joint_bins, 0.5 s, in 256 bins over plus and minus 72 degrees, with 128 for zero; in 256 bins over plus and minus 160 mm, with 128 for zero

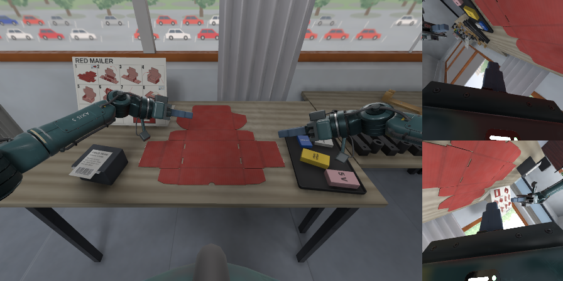R joints 87 64 -101 91 -30 39 -51, 542 -212 185, 34 81 -48, -75 54 38, 0. L joints 69 34 -73 64 -45 47 -43, 635 75 188, 28 -89 -37, 78 44 -45, 0. Torso joints 318. Base. Head 0 41. Camera 113 0 534, 75 0 -66, 0 -100 0

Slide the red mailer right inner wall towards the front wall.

114 111 130 112 165 85 176 2 121 127 122 123 154 87 185 0 128 128 128 128 128 128
